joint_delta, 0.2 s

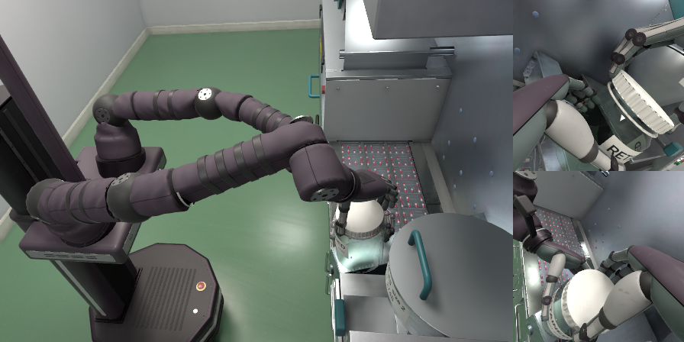R joints 15 58 66 35 -52 70 -36, 816 -234 1192, 13 2 -99, 70 71 10, 93, tips 15 -12 141, 21 96 141, 4 96 141, -12 92 136, -27 96 121. L joints -2 80 50 39 19 18 -12, 827 -227 1112, 0 -98 -20, -99 3 -12, 99, tips 15 15 140, 21 -98 141, 4 -99 141, -12 -98 136, -27 -99 120. Torso joints 589. Camera 707 -741 1822, -14 70 -70, 99 11 -9

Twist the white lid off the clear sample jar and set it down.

R492503501486498507498485t499533503i499481499m500491499r500497500 L500500501502500500499485t499470503i500520500m500510500r500505500l500500500
